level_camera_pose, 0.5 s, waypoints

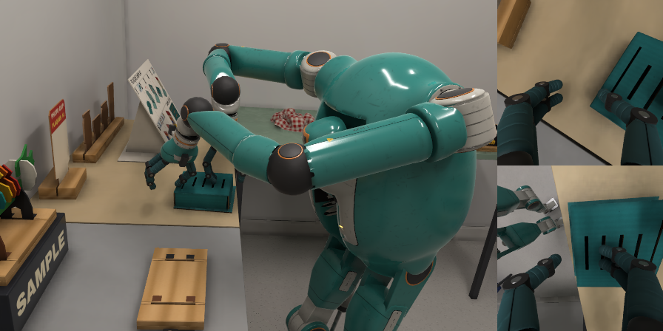R -26 463 1078, 7 100 0, -100 7 4, 56, tips 0 -37 145, 12 36 147, -12 36 146. L -180 461 1020, -36 88 32, 87 19 46, 52, tips 0 35 145, 12 -34 147, -12 -34 146. Base. Camera 528, 3 37 93, 100 -7 0
R493616520507600500400507504056t500500500i500500500m500500500 L455615505464588532587519546052t500500500i500500500m500500500 B500500500

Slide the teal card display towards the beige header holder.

R493619520507600499400507503056 L455617505465588530587519546059t500506502
